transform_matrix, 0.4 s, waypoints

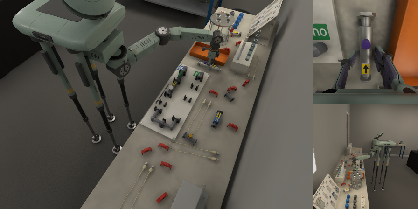R 693 486 30, 0 0 -100, 7 100 0, 49. Base. Camera 805 -709 1080, -25 53 -81, 91 41 -1
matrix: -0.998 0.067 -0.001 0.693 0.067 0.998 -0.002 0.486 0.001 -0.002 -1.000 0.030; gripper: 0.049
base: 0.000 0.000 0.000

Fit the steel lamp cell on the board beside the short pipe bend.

matrix: -0.997 0.081 0.004 0.694 0.081 0.997 0.006 0.486 -0.004 0.006 -1.000 0.025; gripper: 0.000
base: 0.000 -0.001 0.000
